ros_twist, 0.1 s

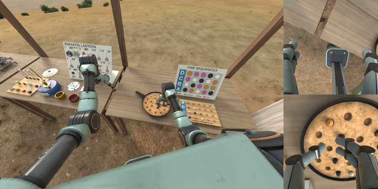R 504 -292 79, 0 0 -100, 41 91 0, 19, tips 0 -19 145, 12 17 146, -12 17 146. L 628 151 267, 0 0 -100, 0 -100 0, 126, tips 0 75 145, 12 -74 147, -12 -74 147. Base. Camera 128 -18 793, 59 -14 -79, -23 -97 0

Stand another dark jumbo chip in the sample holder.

right_twist: {linear: {x: 0.027, y: 0.060, z: -0.013}, angular: {x: 0.00, y: 0.00, z: 0.00}}
right_gripper: {position: 0.019}
right_thumb: {thumb_x: 0.000, thumb_y: 0.000, thumb_z: 0.000}
right_index: {index_x: 0.000, index_y: 0.000, index_z: 0.000}
right_middle: {middle_x: 0.000, middle_y: 0.000, middle_z: 0.000}
left_twist: {linear: {x: 0.001, y: 0.003, z: -0.001}, angular: {x: 0.00, y: 0.00, z: 0.00}}
left_gripper: {position: 0.126}
left_thumb: {thumb_x: 0.000, thumb_y: 0.000, thumb_z: 0.000}
left_index: {index_x: 0.000, index_y: 0.000, index_z: 0.000}
left_middle: {middle_x: 0.000, middle_y: 0.000, middle_z: 0.000}
cmd_vel: {linear: {x: 0.000, y: 0.000}, angular: {z: 0.00}}
